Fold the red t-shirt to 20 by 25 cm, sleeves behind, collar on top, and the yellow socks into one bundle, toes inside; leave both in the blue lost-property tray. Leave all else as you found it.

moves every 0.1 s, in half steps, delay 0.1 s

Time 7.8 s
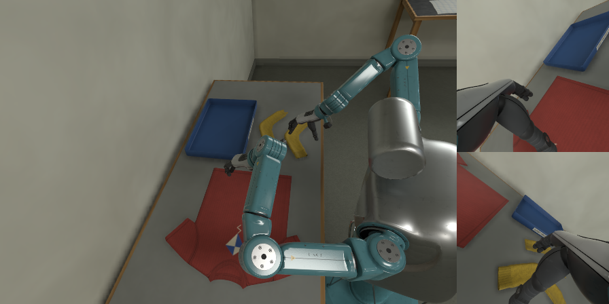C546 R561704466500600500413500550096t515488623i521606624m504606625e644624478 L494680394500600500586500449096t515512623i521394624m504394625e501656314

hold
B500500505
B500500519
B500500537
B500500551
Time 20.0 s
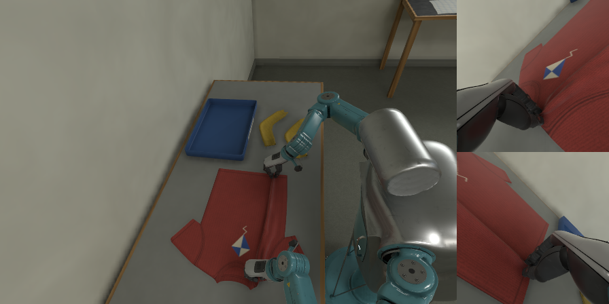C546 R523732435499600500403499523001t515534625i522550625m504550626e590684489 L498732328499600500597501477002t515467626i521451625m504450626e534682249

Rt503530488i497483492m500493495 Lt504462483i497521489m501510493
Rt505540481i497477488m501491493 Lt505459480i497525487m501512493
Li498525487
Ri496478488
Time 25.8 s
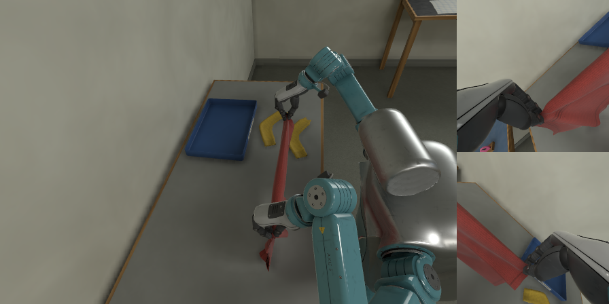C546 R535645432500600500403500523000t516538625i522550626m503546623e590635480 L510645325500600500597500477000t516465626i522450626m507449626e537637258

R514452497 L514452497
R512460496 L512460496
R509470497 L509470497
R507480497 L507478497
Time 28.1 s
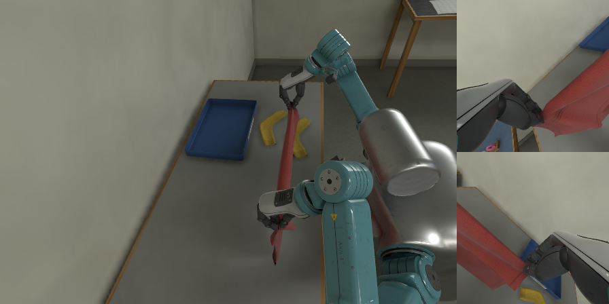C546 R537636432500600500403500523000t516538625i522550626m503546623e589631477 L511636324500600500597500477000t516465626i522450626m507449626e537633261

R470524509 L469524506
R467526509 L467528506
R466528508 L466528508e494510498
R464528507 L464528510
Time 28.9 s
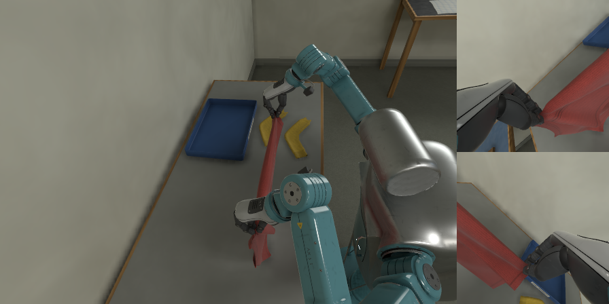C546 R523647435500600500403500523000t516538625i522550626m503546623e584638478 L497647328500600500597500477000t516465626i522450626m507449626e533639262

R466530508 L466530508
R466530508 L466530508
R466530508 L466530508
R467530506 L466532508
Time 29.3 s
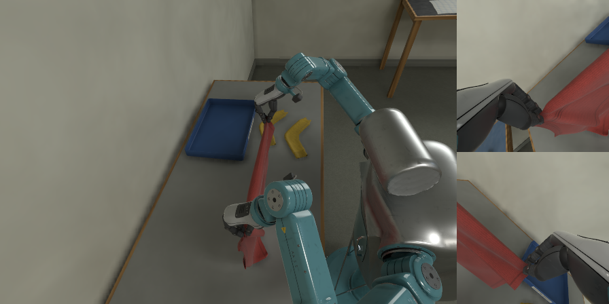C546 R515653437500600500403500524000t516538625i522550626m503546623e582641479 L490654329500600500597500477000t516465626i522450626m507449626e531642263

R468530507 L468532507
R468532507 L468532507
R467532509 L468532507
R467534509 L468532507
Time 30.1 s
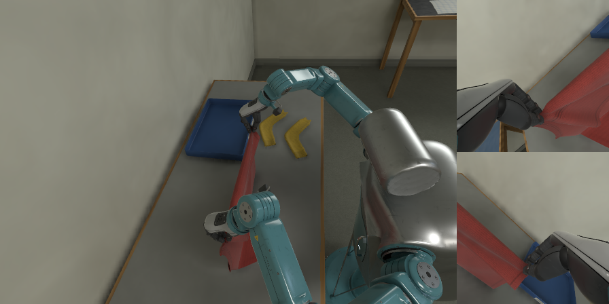C546 R502667440500600500403500523000t516538625i522550626m503546623e576648478 L476667333500600500597500477000t516465626i522450626m507449626e526649265

R471534507 L468534507
R469534506e491510496 L470534509e491510506
R469534506 L471534507e494510505
R470532509 L469534506e492512509
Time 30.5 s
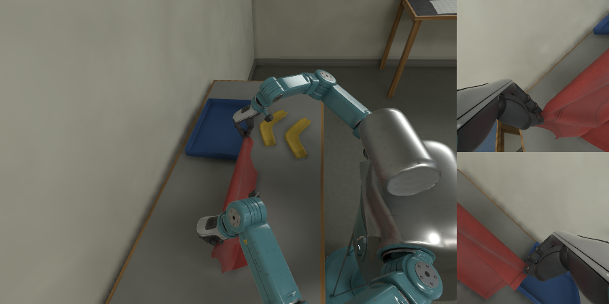C546 R495674442500600500403500523000t516538625i522550626m503546623e574650478 L470674334500600500597500477000t516465626i522450626m507449626e524651267

R470534509 L469534506
R471534507 L471534507
R471536507 L471536507
R471536507 L471536507
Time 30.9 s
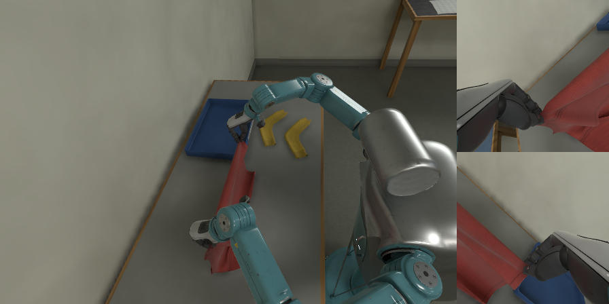C546 R489681443500600500403500523000t516538625i522550626m503546623e571654477 L463682336500600500597500477000t516465626i522450626m507449626e522655269

R474532506 L474532506
R477528506 L478526504
R483520503 L483520503
R489516502 L488514504
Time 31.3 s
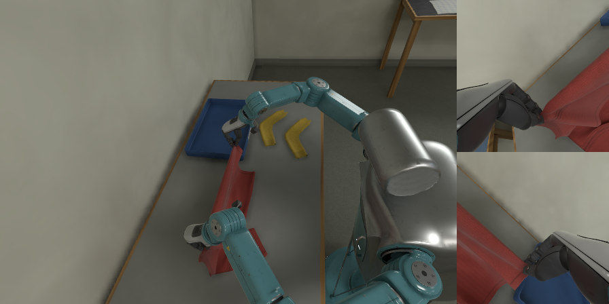C546 R483688445500600500403500523000t516538625i522550626m503546623e568657476 L458688337500600500597500477000t516465626i522450626m507449626e520658271

L494508501
hold
hold
hold
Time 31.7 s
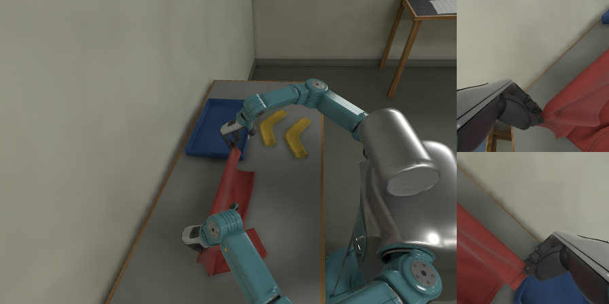C546 R482689445500600500403500523000t516538625i522550626m503546623e568657475 L457690337500600500597500477000t516465626i522450626m507449626e520658271

hold
hold
hold
hold
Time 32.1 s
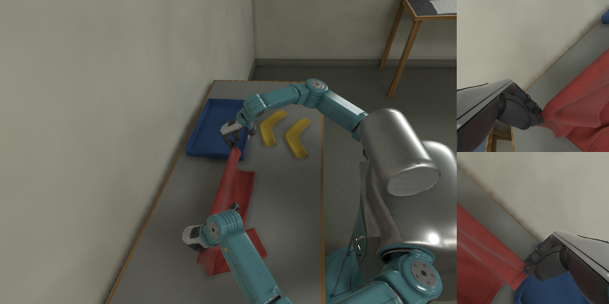C546 R482689445500600500403500523000t516538625i522550626m503546623e568657475 L457690337500600500597500477000t516465626i522450626m507449626e520658271

hold
hold
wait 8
B509500500
B523500500
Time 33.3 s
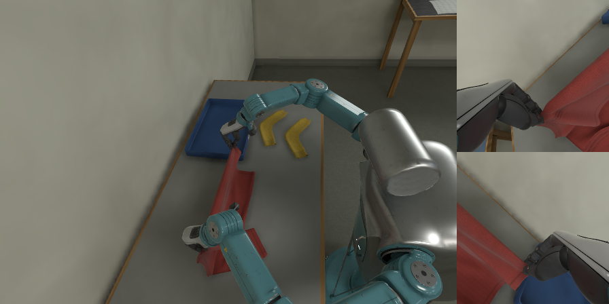C546 R482689445500600500403500523000t516538625i522550626m503546623e567657476 L457689337500600500597501477000t516465626i522450626m507449626e519658272

B535500500
R493506503 B537500500
B529500500
L504496501500500500500 B513500500
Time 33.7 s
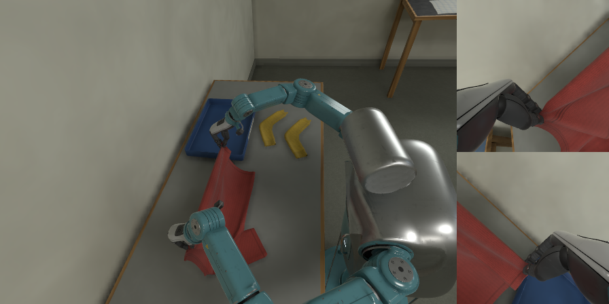C546 R468690448500600500403500523000t516538625i522550626m503546623e553657479 L442690341500600500597500477000t516465626i522450626m507449626e504658275

hold
L506496499
hold
hold
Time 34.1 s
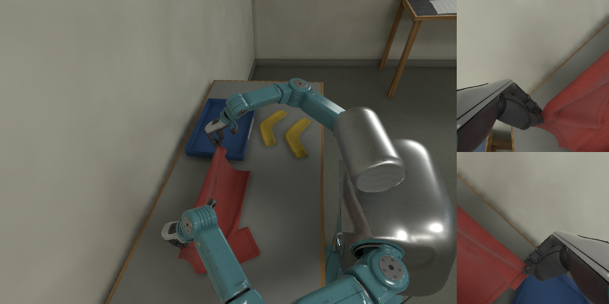C546 R467689449500600500403500523000t516538625i522550626m503546623e552657479 L442689341500600500597500477000t516465626i522450626m507449626e504658275

hold
hold
hold
hold
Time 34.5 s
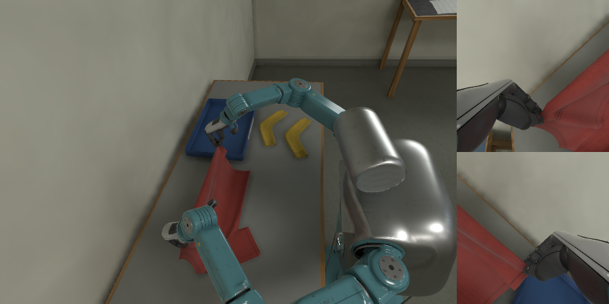C546 R467689449500600500403500523000t516538625i522550626m503546623e552657479 L441690341500600500597500477000t516465626i522450626m507449626e504658275

hold
hold
hold
hold
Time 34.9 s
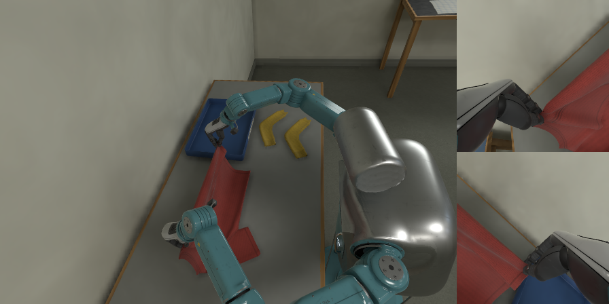C546 R467689449500600500403500523000t516538625i522550626m503546623e552657479 L441690341500600500597500477000t516465626i522450626m507449626e504658275

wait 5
R497504501 L497504501
R492510502 L492510502
R486518503 L486518503
R482524505 L482524505
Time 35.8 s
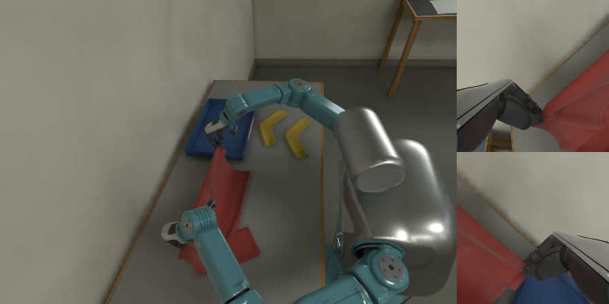C546 R465691449500600500403500523000t516538625i522550626m503546623e552658479 L440691341500600500597500477000t516465626i522450626m507449626e504659276

R478530504 L479528505
R475532505 L477532506
R475534505 L474534506
R475534505 L475534505
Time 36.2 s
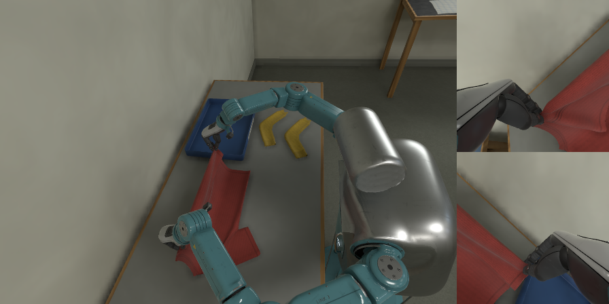C546 R461697450500600500403500524000t516538625i522550626m503546623e549661477 L436697342500600500597500477000t516465626i522450626m507449626e502662279

R475534505 L475534505
R476534507 L475534505
R476534507 L474534506
R475534505500498500500 L474534506
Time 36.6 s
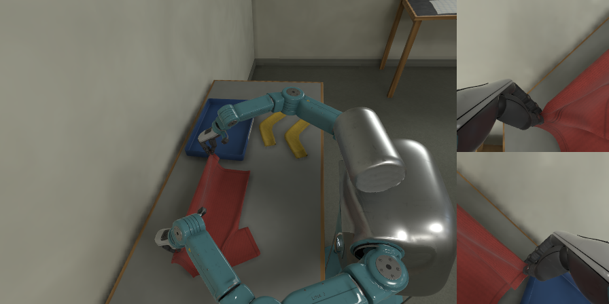C546 R456704451500600500403500523000t516538625i522550626m503546623e546665474 L430705344500600500597500477000t516465626i522450626m507449626e500666282

R475534505 L475534505
R475536505 L475532505
R476534507 L477534506
R477534506 L474534506
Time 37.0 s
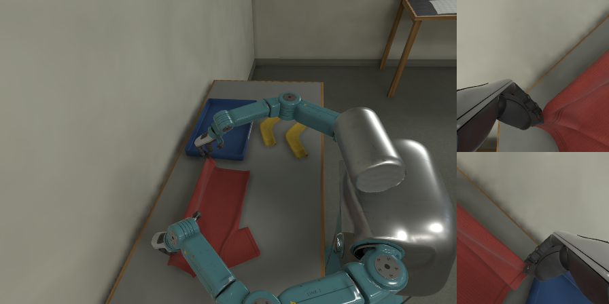C546 R450712452500600500403500523000t516538625i522550626m503546623e542669471 L425712345500600500597500477000t516465626i522450626m507449626e499669287

R475534505e485510480 L475534505e493510524
R475536505 L475534505
R476532507 L477534506
R476534507 L476536507
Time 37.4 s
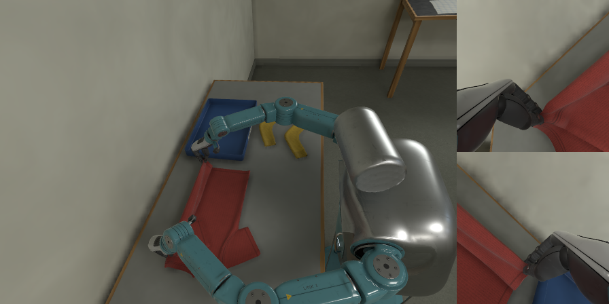C546 R445719454500600500403500523000t516538625i522550626m503546623e539672466 L420719346500600500597500477000t516465626i522450625m507449626e498672292

R475536505 L474534506
R475534505 L477534506
R478530504 L479530505
R481526504 L481526504
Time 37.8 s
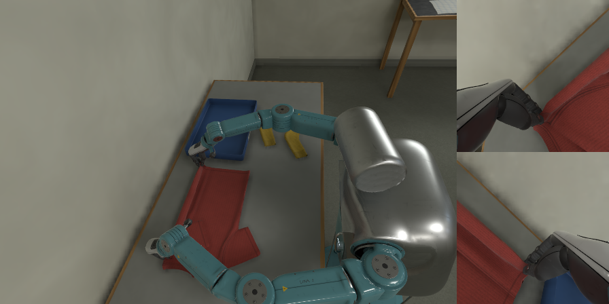C546 R440726455500600500403500523000t516538625i522550626m503546623e535676460 L414726347500600500597500477000t516465626i522450625m507449626e497676299

R486522503 L486520503
R491514503 L491514503
R494506501 L494508501
hold
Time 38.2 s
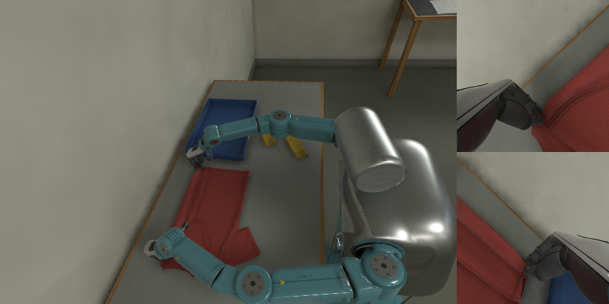C546 R437730455500600500403500523000t516538625i522550626m503546623e533678456 L412730348500600500597500477000t516465626i522450625m507449626e497678303

hold
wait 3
Rt503531484i497479489m502496497 Lt503465484i497520490m498509494
Rt501512494i499499499m501508501 Lt501484493i499503498m498497498
Rt500489499i500518501m500518502 Lt499509499i500483501m498485500
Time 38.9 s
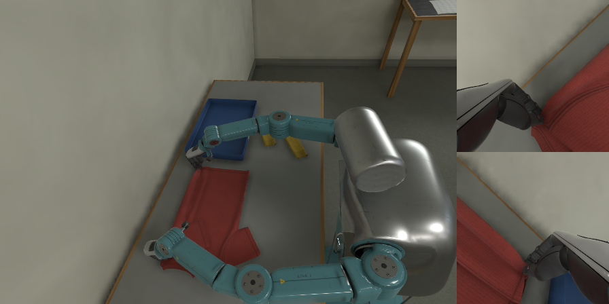C546 R437730455500600500403500523000t516539625i522551626m504547623e533678456 L412730348500600500597500477001t516465626i522450626m506449626e497678303

Rt499480500i499518499m500522502 Lt499518499i499478500m498481500
Rt499475501i499523498m501519501 Lt499522500i499478499m498483500
Rt499485501i500513499m501514501 Lt500513500i500486499m499487500
Rt500495500i500506500 Lt500504500i500495499m500494500
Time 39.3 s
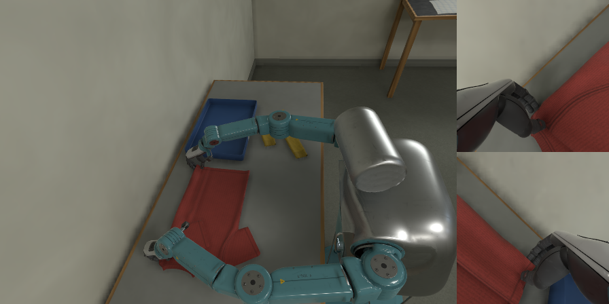C546 R437730455500600500403500523036t515520624i521573625m504570625e533678456 L412730348500600500597500477038t515481624i521427626m504429625e497678303

Lt500499500
Rt500501500m500501500
Lt500499500
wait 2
R500492500 L500492500
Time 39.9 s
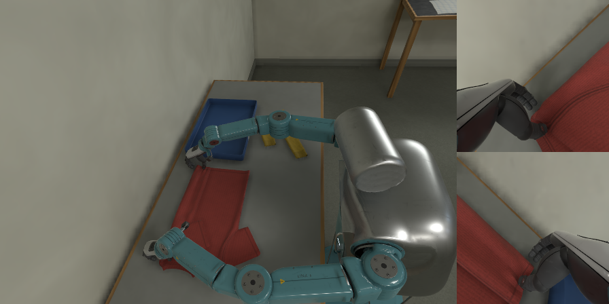C546 R437730455500600500403500523042t515518624i521575625m504575625e533678456 L412730348500600500597500477042t515482624i521425625m504425625e497678303

R500482500 L500482500
R501468503 L499468497
R501460503 L499460497
R502456501 L501456498
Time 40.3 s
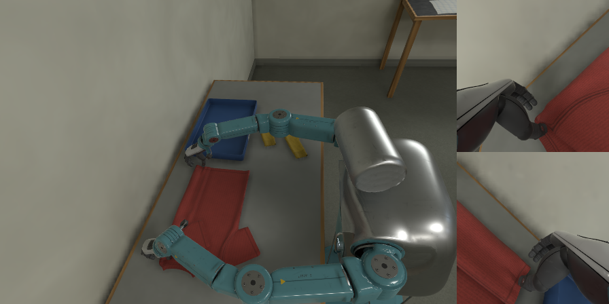C546 R437724456500600500403500523042t515518624i521575625m504575625e533675457 L411724348500600500597500477042t515482624i521425625m504425625e496675302

R506458499 L504458501
R514460497 L514460500
R522462496 L526462501e503474468
R534464492e527474542 L538466502
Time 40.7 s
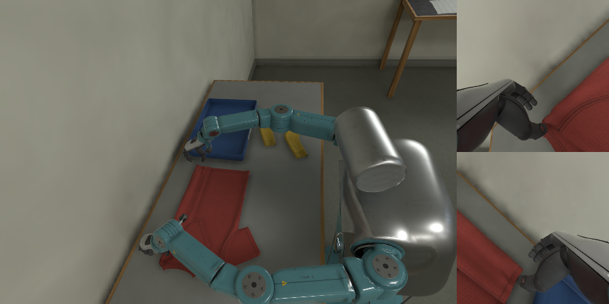C546 R440716455500600500403500523042t515518624i521575625m504575625e535671461 L414716348499600500597501477041t515482624i521425625m504425625e497671298

R544470489 L548470501
R548478489 L550476501
R548482489 L549482502
R538486490 L540488501
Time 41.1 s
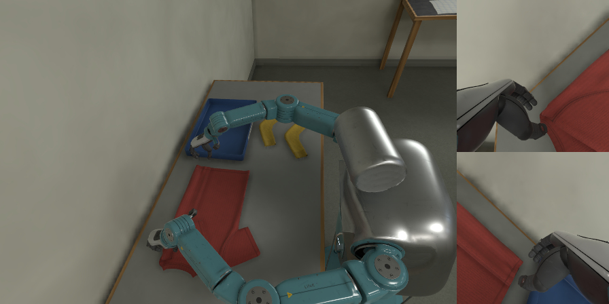C546 R449711453499600500403499523042t515518624i521575625m504575625e542667471 L425711348499600500597501477041t515482624i521425625m504425625e498668289

R529492493 L529492500
L516498501
R504500501
hold
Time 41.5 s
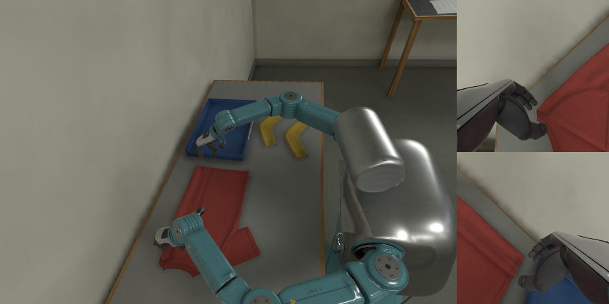C546 R453710452500600500403500523042t515518624i521575625m504575625e545667474 L429710348500600500597500477041t515482624i521425625m504425625e499667286

hold
R507500497t500505500i500495500m500495500 L511500502t500495500i500504500m500505500
R515500496 L522500503
R526500494t500505500i500495500m500495500 L537500503
R533502494t500504500m500499500 L547500506t500497499
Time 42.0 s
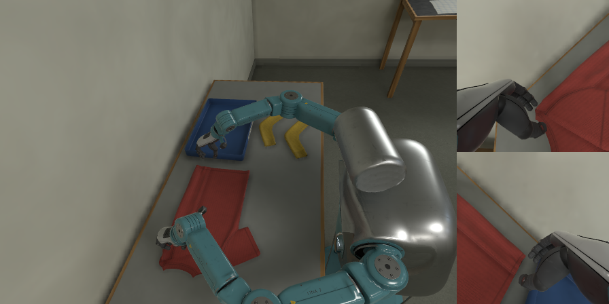C546 R455710451500600500403500523034t515522624i521571625m504571625e547667476 L432710349500600500597500477034t515478624i521428625m504429625e500667283

R540504491t501513497i500492498m500496499 L558502508t501489498i500506499m500503499e508494474
R546506490t500502500i500498500m500499500e526494525 L563504507t500499500i500499500m500501500e510492475
R546508490t500498500i500501500 L566506506t500494499i500504499m500503499e510494475
R544506489i500504501 L566506506t499505501i500498501m500499501
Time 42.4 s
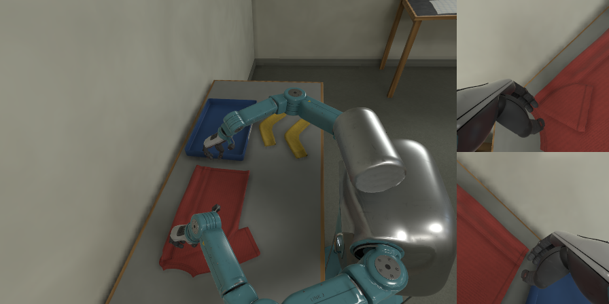C546 R464710449500600500403500523023t516529623i521566625m504568625e552666481 L444710350499600500597501477026t516472624i521431625m504431625e502666278

R544512489 L565510504
R544512489 L564510505
R543512490 L563510504m500499500
R540512491 L563510504
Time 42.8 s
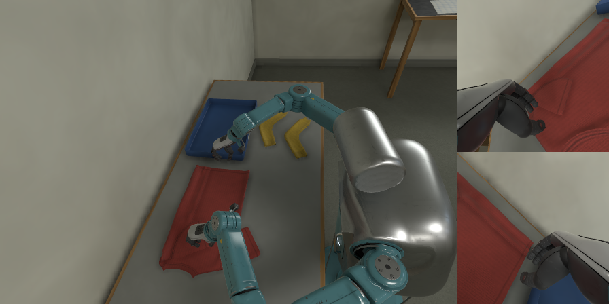C546 R473713447500600500403500523029t515525624i521569625m504569625e558668485 L458712351499600500597501477030t515475624i521430625m504431626e503667274

R538514490 L559512502
R538516490 L559514502e505498493
R538516490 L558514501
R539518493 L558514501
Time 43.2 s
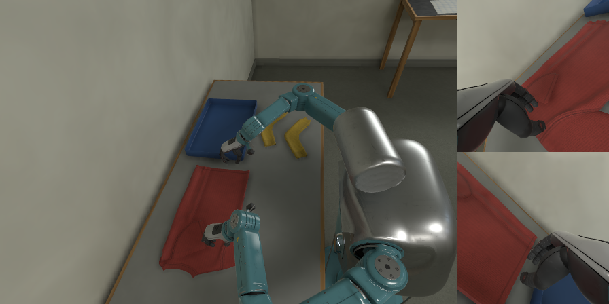C546 R482716445500600500403500523029t515525624i521569625m504569625e562669488 L471715351500600500597501477031t515476624i521430625m504430625e504667272

R536522493 L557522498
R534526492 L554528498
R532530493 L554534498
R532534493e514506507 L553536497
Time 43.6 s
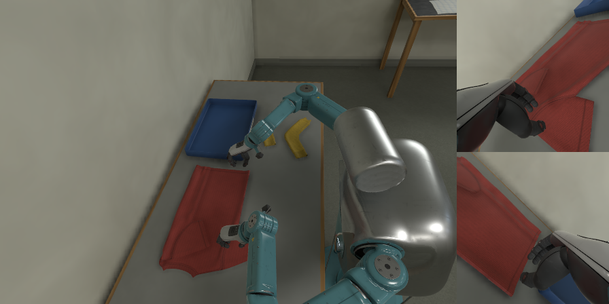C546 R489721443500600500403500523029t515525624i521569625m504569625e566672490 L483720351500600500597500477031t515476624i521430625m504430625e505670271

R529532493 L548538497
R525528495 L541534497
R518524495 L530528499e497510508
R511518498 L520518499
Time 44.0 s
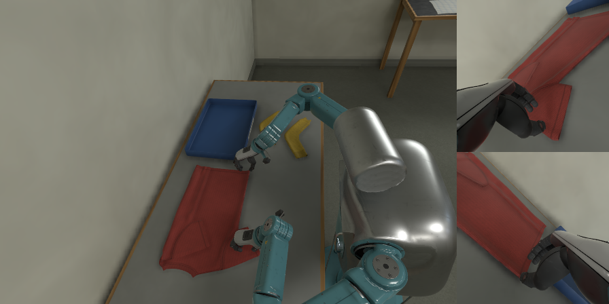C546 R495727442500600500403500523029t515525624i521569625m504569625e568673491 L493727350500600500597500477031t515476624i521430625m504430625e504674272

R506510499 L510510500
hold
hold
hold
